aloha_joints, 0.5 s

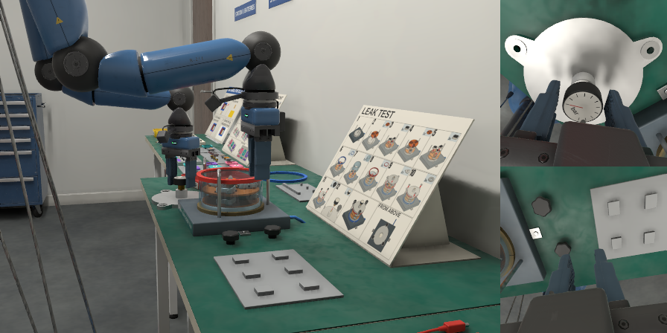R joints 11 11 90 0 -101 -9, 495 -299 158, 0 0 -100, -4 -100 0, 27. L joints -12 1 84 0 -85 51, 427 139 54, 0 0 -100, 62 -79 0, 54. Torso joints 842. Base. Camera 174 -1214 342, 31 93 -18, 95 -31 1
[-0.215, 0.014, 1.463, 0.004, -1.476, 0.882, 0.58, 0.199, 0.187, 1.576, 0.001, -1.763, -0.161, 0.28, 0.842, 0.000, 0.000, 0.000]

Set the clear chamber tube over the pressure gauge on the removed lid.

[-0.217, -0.007, 1.594, 0.000, -1.581, 0.871, 0.28, 0.136, 0.166, 1.605, -0.003, -1.752, -0.098, 0.28, 0.842, 0.000, 0.000, 0.000]
